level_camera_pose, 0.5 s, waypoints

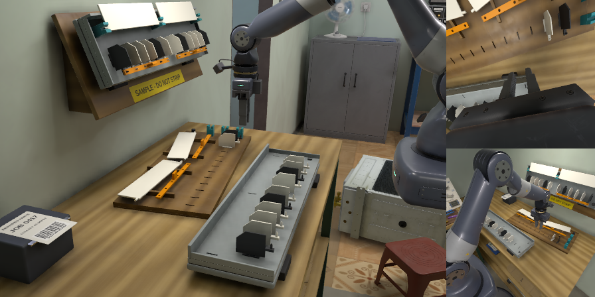R 65 331 1146, 1 100 -1, 25 0 97, 23. Base. Camera 467, 1 34 94, 100 -2 0
R516583536501600499525500597023 B500500500

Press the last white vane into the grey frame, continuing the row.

R505593563501600500522500598023
